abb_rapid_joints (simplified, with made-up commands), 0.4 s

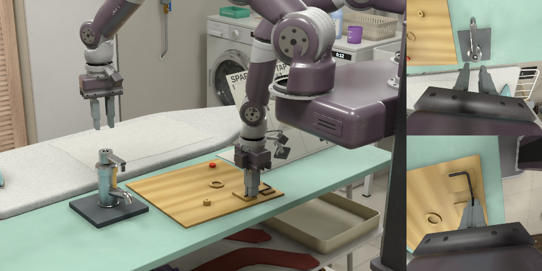R joints -45 67 26 77 -1 10 -43, 331 83 890, 0 -1 -100, -100 1 0, 3. L joints 26 49 22 63 1 47 -40, 513 409 1094, 0 -1 -100, 23 97 -1, 24. Torso joints 935. Base. Camera -834 1079 1621, 76 -55 -35, -58 -81 0
T_ROB_R: MoveAbsJ [-45.1,67.4,26.1,76.8,-0.9,10.1,-43.2], v10, fine, tool0;
T_ROB_R: g_MoveTo 3.3;
T_ROB_L: MoveAbsJ [26.2,49.4,21.6,62.6,0.9,46.6,-39.8], v10, fine, tool0;
T_ROB_L: g_MoveTo 23.9;
Set_torso [935.3];
Set_base [0.0,0.0,0.0];

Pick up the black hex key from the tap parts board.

T_ROB_R: MoveAbsJ [-43.5,58.8,27.3,83.1,5.9,9.6,-46.1], v150, fine, tool0;
T_ROB_R: g_MoveTo 0.0;
T_ROB_L: MoveAbsJ [25.8,44.4,24.5,68.2,8.4,44.2,-44.0], v100, fine, tool0;
T_ROB_L: g_MoveTo 20.9;
